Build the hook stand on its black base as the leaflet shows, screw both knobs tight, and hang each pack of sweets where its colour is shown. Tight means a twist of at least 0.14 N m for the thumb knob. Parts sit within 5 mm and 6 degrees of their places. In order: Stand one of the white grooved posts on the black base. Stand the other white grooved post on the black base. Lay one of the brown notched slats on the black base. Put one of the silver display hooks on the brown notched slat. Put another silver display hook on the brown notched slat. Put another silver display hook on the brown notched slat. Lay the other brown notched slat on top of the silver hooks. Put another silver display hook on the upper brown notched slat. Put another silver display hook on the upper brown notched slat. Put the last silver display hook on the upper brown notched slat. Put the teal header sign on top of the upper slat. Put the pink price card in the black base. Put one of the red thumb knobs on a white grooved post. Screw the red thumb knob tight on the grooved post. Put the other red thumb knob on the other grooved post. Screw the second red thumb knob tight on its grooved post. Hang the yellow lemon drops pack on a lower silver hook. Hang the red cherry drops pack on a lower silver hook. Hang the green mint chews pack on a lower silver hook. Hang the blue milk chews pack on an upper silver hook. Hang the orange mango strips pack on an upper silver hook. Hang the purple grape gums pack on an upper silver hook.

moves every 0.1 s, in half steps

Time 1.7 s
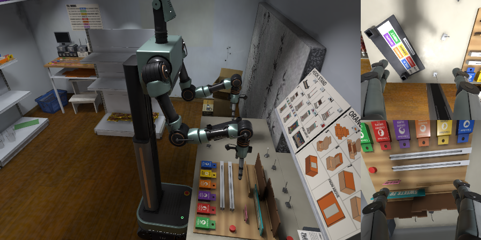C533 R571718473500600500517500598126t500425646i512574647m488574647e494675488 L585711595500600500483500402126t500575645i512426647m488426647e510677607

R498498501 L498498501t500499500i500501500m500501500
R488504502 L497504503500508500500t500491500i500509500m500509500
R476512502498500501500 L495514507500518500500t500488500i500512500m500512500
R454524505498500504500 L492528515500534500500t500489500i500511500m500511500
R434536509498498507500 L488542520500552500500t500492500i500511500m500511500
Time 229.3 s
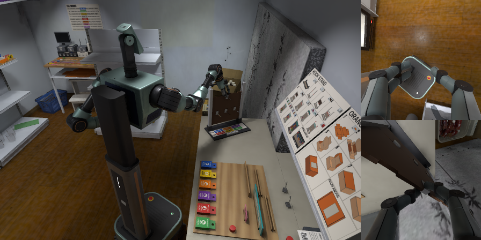C533 R580698634542590510525478594016t500493644i512514645m488537647e516675566 L377765583468593482510522597039t500529646i512472646m488472647e343687539

hold
Rt500504498i500494498
Rt500499500i500499500
Rt500498500i500501500m500502500
Rt500497500i500503500m500503500
R500502497t500496500i500504500m500505500
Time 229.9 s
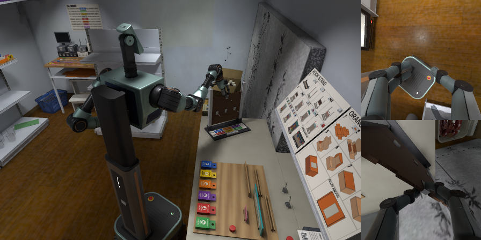C533 R580699635542590510525478594020t500491644i512516645m488539647e516675566 L377765583468593482510522597039t500529646i512472646m488472647e343687539

Rt500489501i500508501m500506500
Rt500484501i500508501m500502500
Rm500498500
Rm500495500
Rm500494500
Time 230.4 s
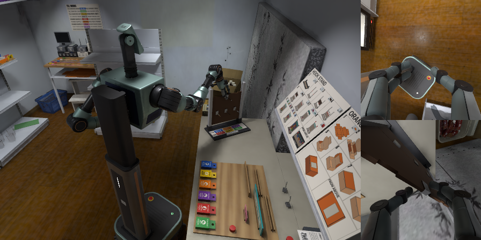C533 R580699634542590510525478594041t500474645i512525646m488541647e516675566 L377765583468593482510522597039t500529646i512472646m488472647e343687539

Ri500501501m500493500
Rt500499500m500493500
Rm500493500
Rm500493500
Rm500493500
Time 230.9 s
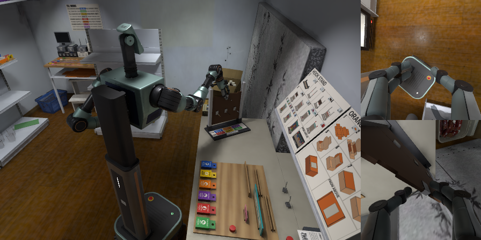C533 R580699634542590510525478594038t500473645i512526647m488531647e516675566 L377765583468593482510522597039t500529646i512472646m488472647e343687539

hold
hold
Rm500497500
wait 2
R500492497
R500480497
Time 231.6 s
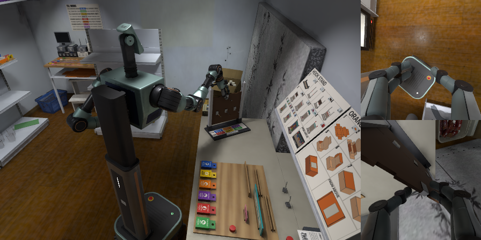C533 R580699635542590510525478594036t500473645i512526647m488527647e516675566 L377765583468593482510522597039t500529646i512472646m488472647e343687539

R497468497m500497499
R497456497502500499500
R499456498m500500499
R499464498m500501500
R499478498
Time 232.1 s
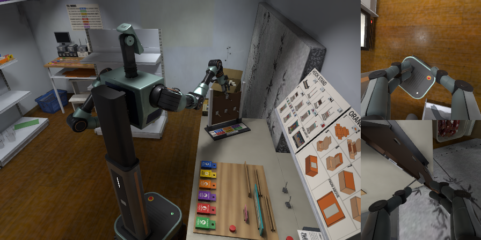C533 R580689635542590511525477594035t500473645i512526647m488525646e517671568 L377765583468593482510522597039t500529646i512472646m488472647e343687539

hold
hold
R499498496m500501500
hold
hold
R511498488502508499500
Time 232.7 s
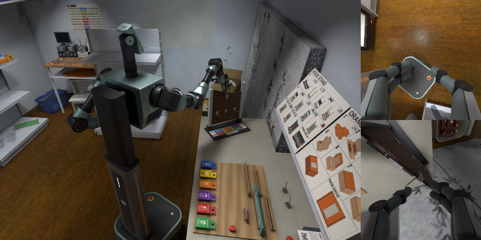C533 R580688634542590510525477594036t500473645i512526647m488526646e517671568 L377765583468593482510522597039t500529646i512472646m488472647e343687539

R528498477503516497500
R546502458507526496500
R559508443509534495500m500499500
R568516429510540494500
R571522419509542492500
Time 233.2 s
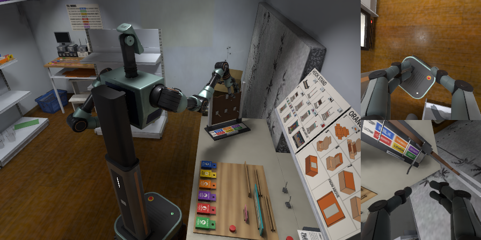C533 R594691621548588504550469581036t500473645i512526647m488525646e523674563 L377765583468593482510522597039t500529646i512472646m488472647e343687539

R570532412508542494500
R564536412505540493500
R557540413505538493500
R553546408504538492500
R546548409502536493500
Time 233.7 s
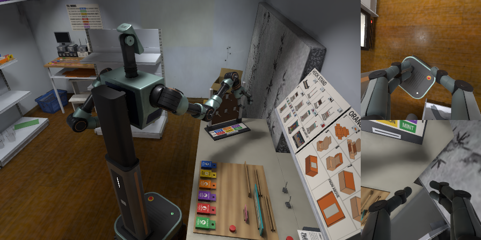C533 R611702597552585489573462557035t500473645i512526647m488525646e531682550 L377765583468593482510522597039t500529646i512472646m488472647e343687539

R542552404500534494500
R538552405499532493500
R536554404499530493500
R532552405499528493500
R530550402498528491500
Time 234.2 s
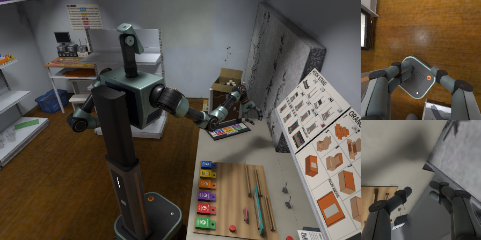C533 R621716571552581474584458535035t500473645i512526647m488525646e535689534 L377765583468593482510522597039t500529646i512472646m488472647e343687539

R525548400498528491500
R524548398498526491500
R523548397498524491500
R523548397498524488500
R520544397498524488500
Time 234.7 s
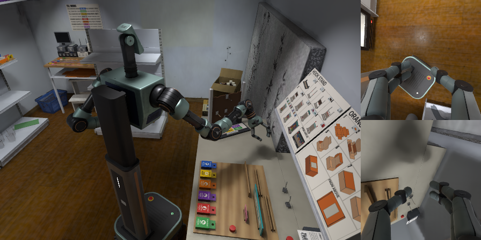C533 R627730544551576460585451516035t500473645i512526647m488525646e537694517 L377765583468593482510522597039t500529646i512472646m488472647e343687539

R517542394498524488500
R517536394500524487500
R518536391501522486500
R518532391503522485500
R519526392504522483500
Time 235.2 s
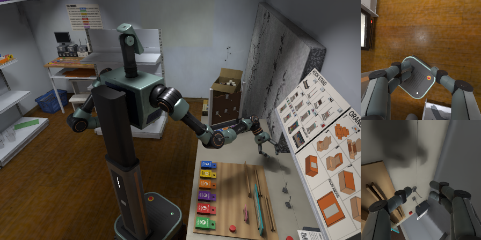C533 R632740515551570450580440497035t500473645i512526647m488525646e538694499 L377765583468593482510522597039t500529646i512472646m488472647e343687539

R521522391506522482500
R522518390507522481500
R523512397510522478500
R523506407512520477500
R519500426513516481500
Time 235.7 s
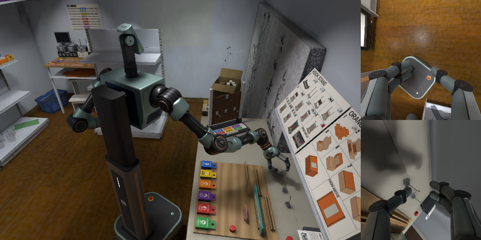C533 R639744488553565446565427477035t500473645i512526647m488525646e540689483 L377765583468593482510522597039t500529646i512472646m488472647e343687539

R514498449511512485500
R510496471506508492500
R504496489502504496500
hold
R497498500
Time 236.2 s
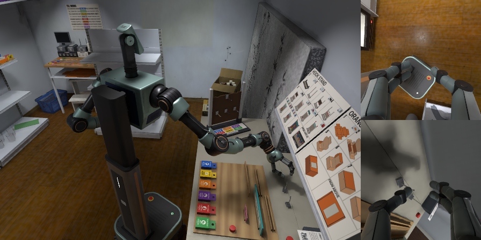C533 R641744482554564445559425471035t500473645i512526647m488525646e540687479 L377765583468593482510522597039t500529646i512472646m488472647e343687539

hold
hold
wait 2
R497496503
R495496504
hold
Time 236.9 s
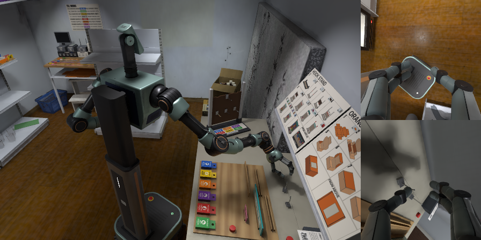C533 R640744483554564445560425471035t500473645i512526647m488525646e540687479 L377765583468593482510522597039t500529646i512472646m488472647e343687539

hold
hold
R512498492
R527500485502500499500
R532518479
R525536477502500499500
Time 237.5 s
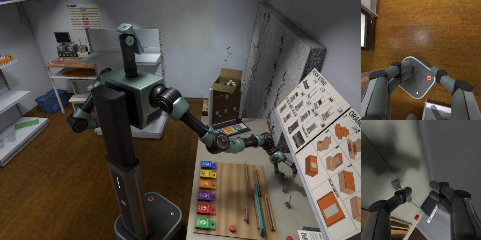C533 R645745480554564446559425470035t500473645i512526647m488525646e542686483 L377765583468593482510522597039t500529646i512472646m488472647e343687539

R508538475
R491528474
R484516469
R483506467
R481504469
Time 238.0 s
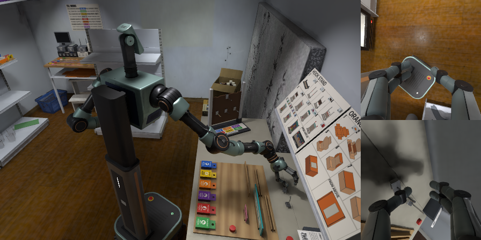C533 R644753472554564446559425470035t500473645i512526647m488525646e541687482 L377765583468593482510522597039t500529646i512472646m488472647e343687539

R483504470
R483504470
R483504470
R480510473
R481514477
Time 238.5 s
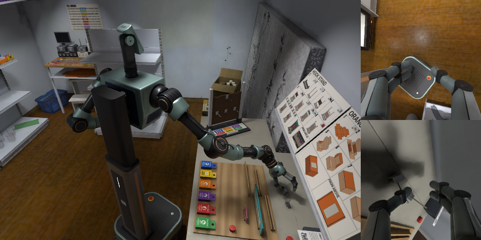C533 R640755464555564446559425470035t500473645i512526647m488525646e538686474 L377765583468593482510522597039t500529646i512472646m488472647e343687539

R479516481
R480508488
R477488504
R474466522
R469462529
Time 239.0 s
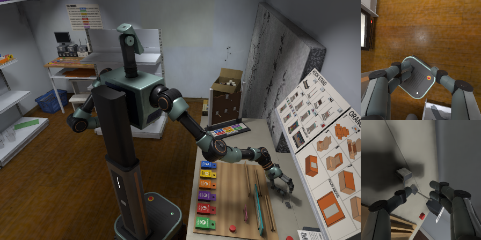C533 R635754463555564446559425470035t500473645i512526647m488525646e536684467 L377765583468593482510522597039t500529646i512472646m488472647e343687539

R465472527
R476484518
R489492509
hold
hold
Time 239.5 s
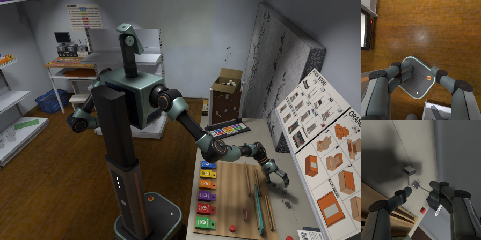C533 R630751468555564446559425470035t500473645i512526647m488525646e535681462 L377765583468593482510522597039t500529646i512472646m488472647e343687539

hold
R497498500
hold
R499492496497496505500
R501486492491490511500
R502480487483484517500
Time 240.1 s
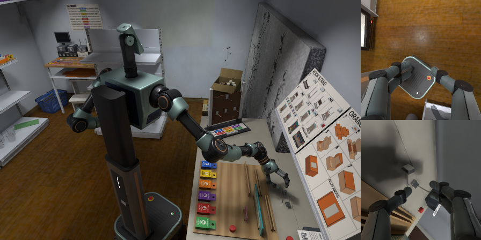C533 R630750466554565446563426474035t500473645i512526647m488525646e536680462 L377765583468593482510522597039t500529646i512472646m488472647e343687539

R504474483480480522500
R504472483479480525500
R503474485479480525500
R501480489484484519500
R501482492489488512500
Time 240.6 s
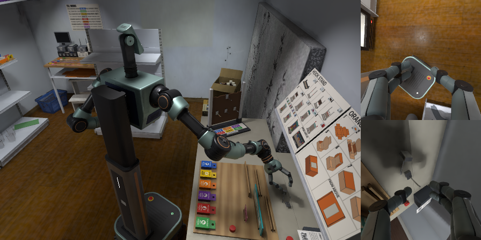C533 R631744462550566444579439499035t500473645i512526647m488525646e538674459 L377765583468593482510522597039t500529646i512472646m488472647e343687539

R500490497495494507500
hold
hold
hold
R497496500 L498498501
R497486500e498492501 L498490501e500490500
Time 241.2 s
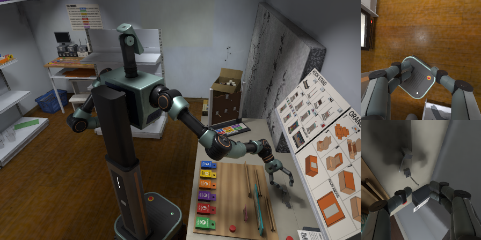C533 R631743462549566443581441502035t500473645i512526647m488525646e539673459 L377765583468593482510522597039t500529646i512472646m488472647e343687539

R498470501e498476501 L498474501e500472500
R498456501e498462501 L498458501e500458500
R496450501e500454500 L498452501e498454501
R496452501e500456500 L497456500e500454500
R497464500e500468503 L497466500e502464499
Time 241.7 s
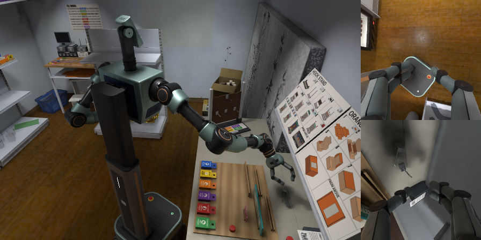C533 R631733462550566443581441502035t500473645i512526647m488525646e539662459 L377755583468593482510522597039t500529646i512472646m488472647e343677539

R498480501e500486503 L498482501e502480499
R498492501
hold
hold
hold
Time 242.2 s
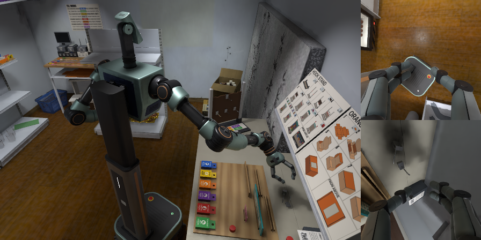C533 R631731462549566444581441502035t500473645i512526647m488525646e539660459 L378753583468593482510522597039t500529646i512472646m488472647e343674539

R497508505498490504500 L497500500
R496522511495478510500
R493540519493462516500
R488554526490448522500
R480562532488438523500
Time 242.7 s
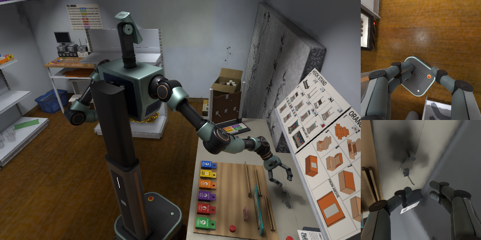C533 R630741466556570456583454532035t500473645i512526647m488525646e536663458 L377753583468593482510522597039t500529646i512472646m488472647e343674539

R479560534488438520500
R482546528490448516500
R484532521492460512500
R489516512497478505500
R494506505498492501500
